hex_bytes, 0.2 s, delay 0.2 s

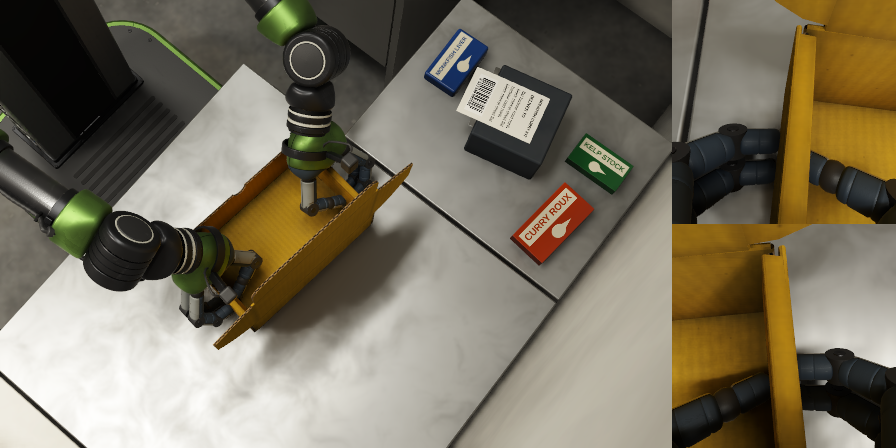R -141 1238 202, 27 90 -35, -73 -5 -68, 9, tips 0 -15 125, 12 12 127, -12 11 128. L 26 1237 355, 42 80 -43, -70 -1 -71, 4, tips 0 11 128, 12 -10 129, -12 -10 129. Base. Camera 2030, 1 97 25, 100 -1 0

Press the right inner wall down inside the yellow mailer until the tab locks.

8038087F87F48027EBFFF8008137F48007EA7F58007E17FC800800800800800800FFF800800800800800800800800800800800800
